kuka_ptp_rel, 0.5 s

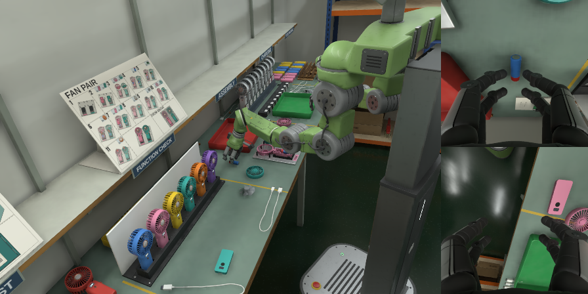R joints 30 2 61 49 121 146 56, 487 -432 118, 0 0 -100, 81 58 0, 90, tips 19 -53 147, 18 54 146, -18 53 146, -18 -53 147. L joints -8 1 59 34 18 -90 -39, 635 155 34, 34 10 -94, -27 96 0, 26, tips 19 21 146, 18 -21 146, -18 -21 146, -18 21 147. Torso joints 718. Base. Camera -360 1070 913, 65 -56 -51, -69 -71 -10

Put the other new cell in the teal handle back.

R: PTP_REL {A1 0.03, A2 -0.05, A3 0.04, A4 0.03, A5 0.00, A6 0.02, A7 -0.03}
R: GRIP(90.6)
L: PTP_REL {A1 0.05, A2 0.32, A3 -1.09, A4 -0.27, A5 -0.57, A6 1.35, A7 -0.42}
L: GRIP(23.5)
L: SET_thumb({thumb_x 0.0, thumb_y -2.2, thumb_z -0.1})
L: SET_index({index_x 0.0, index_y 2.3, index_z -0.1})
L: SET_middle({middle_x 0.0, middle_y 2.0, middle_z 0.4})
L: SET_ring({ring_x 0.0, ring_y -3.4, ring_z 0.6})
